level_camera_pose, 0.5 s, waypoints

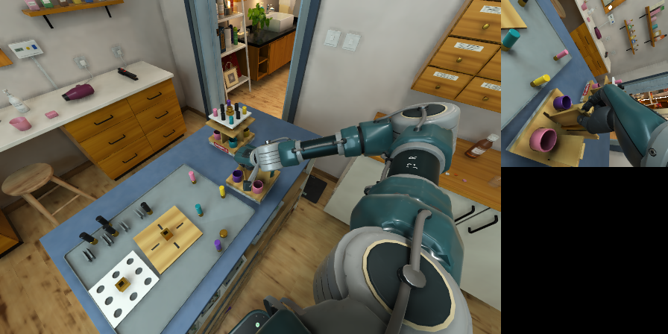R -2 556 476, 15 92 35, -83 -7 55, 0, tips 16 41 124, 17 56 125, 6 45 63, -10 43 56, -22 42 51. Base. Head -39 48. Camera 715, 1 76 65, 100 -2 0
R499639369515592535417493555000t500500500i500500500m500500500r500500500l500500500 B500500500 E500500

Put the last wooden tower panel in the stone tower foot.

R499640369515593535417493555000t504520491i502480491
